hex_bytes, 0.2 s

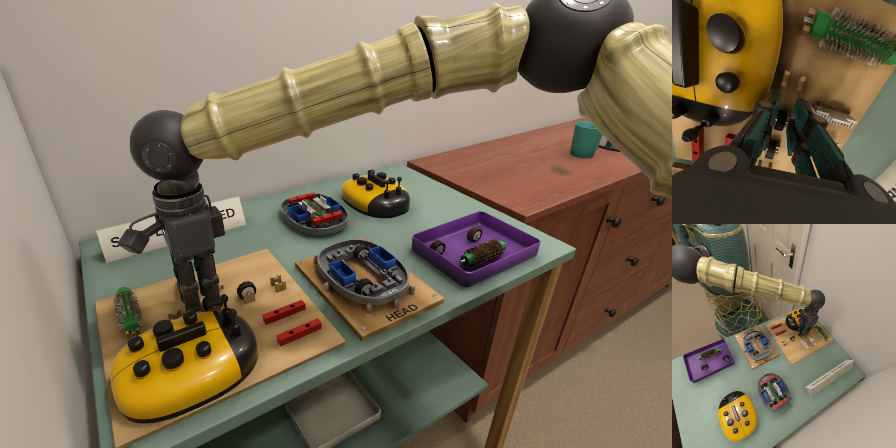R -211 393 486, -1 100 0, -52 0 85, 20. Camera 1244, 0 49 87, 100 1 0

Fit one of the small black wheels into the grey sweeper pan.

800800800800800800FFF
